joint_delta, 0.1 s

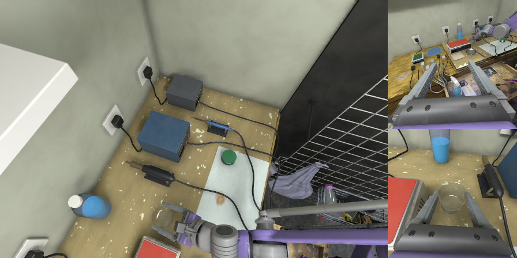R joints -17 35 131 145 -32 39, 658 -27 852, 83 -3 -56, -4 -100 0, 61. L joints 95 -14 130 81 112 81, 158 363 1051, 91 -30 -28, -32 -95 -4, 80. Torso joints 276. Camera 535 -9 1564, 16 -44 -89, -94 -34 -1

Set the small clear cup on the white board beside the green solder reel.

R497490489484493521495 L501500500500501500500
